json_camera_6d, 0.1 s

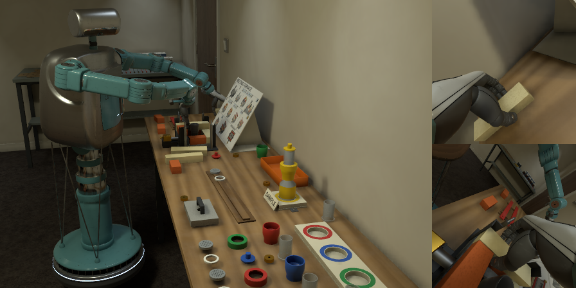R -143 -98 2176, 10 93 34, -22 -31 92, 39, tips 15 17 125, 21 71 126, 4 72 125. L 24 -177 2578, 0 95 33, -98 6 -17, 41, tips 15 -19 124, 21 -75 125, 4 -75 125. Base. Camera 699, -1 -95 -32
{"right": {"position": [-0.143, -0.098, 2.176], "rotation": [-0.969, 0.173, -0.175, -0.223, -0.312, 0.924], "gripper": 0.039, "thumb": [0.015, 0.017, 0.125], "index": [0.021, 0.071, 0.126], "middle": [0.004, 0.072, 0.125]}, "left": {"position": [0.024, -0.177, 2.578], "rotation": [0.179, 0.320, -0.930, -0.984, 0.061, -0.168], "gripper": 0.041, "thumb": [0.015, -0.019, 0.124], "index": [0.021, -0.075, 0.125], "middle": [0.004, -0.075, 0.125]}, "base": [0.000, 0.000, 0.000]}

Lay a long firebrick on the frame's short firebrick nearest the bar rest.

{"right": {"position": [-0.143, -0.098, 2.176], "rotation": [-0.969, 0.173, -0.175, -0.223, -0.311, 0.924], "gripper": 0.050, "thumb": [0.015, 0.010, 0.125], "index": [0.021, 0.081, 0.126], "middle": [0.004, 0.080, 0.125]}, "left": {"position": [0.024, -0.177, 2.578], "rotation": [0.179, 0.320, -0.930, -0.984, 0.061, -0.168], "gripper": 0.035, "thumb": [0.015, -0.023, 0.124], "index": [0.021, -0.071, 0.125], "middle": [0.004, -0.070, 0.125]}, "base": [0.000, 0.000, 0.000]}
